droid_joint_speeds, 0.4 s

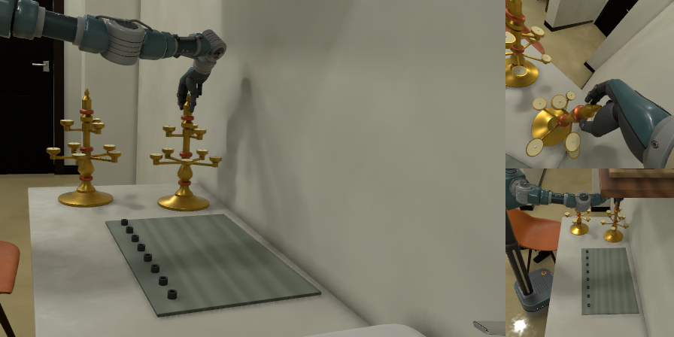R joints 77 34 -63 36 103 -79 -70, 699 -266 320, 1 1 -100, 40 92 1, 36, tips 15 21 124, 24 73 125, 6 72 126, -10 40 66, -21 39 59. Torso joints 831. Base. Camera -601 -1403 495, 81 55 -20, 57 -82 7

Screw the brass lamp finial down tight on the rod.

[-0.03, 0.07, 0.00, 0.15, -0.02, 0.09, 0.18, 0.76, 0.000, 0.014, 0.000, 0.000, -0.014, 0.000, 0.000, -0.016, 0.000, 0.000, 0.000, 0.000, 0.000, 0.000, 0.000, 0.000, 0.000, 0.000, 0.000]
